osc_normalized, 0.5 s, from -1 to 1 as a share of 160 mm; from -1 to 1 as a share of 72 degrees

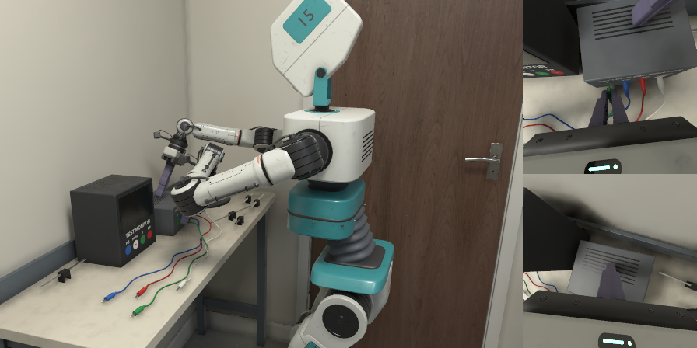R 662 -1 117, 19 41 -89, 35 -88 -32, 0. L 525 39 50, 39 10 -92, 25 -97 -1, 10. Base. Camera -253 1155 561, 39 -89 -25, -91 -41 1

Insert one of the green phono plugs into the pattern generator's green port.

[0.000, 0.000, 0.000, 0.000, 0.000, 0.000, 1.00, 0.091, 0.023, 0.019, 0.004, -0.025, 0.001, 1.00, 0.000, 0.000, 0.000]
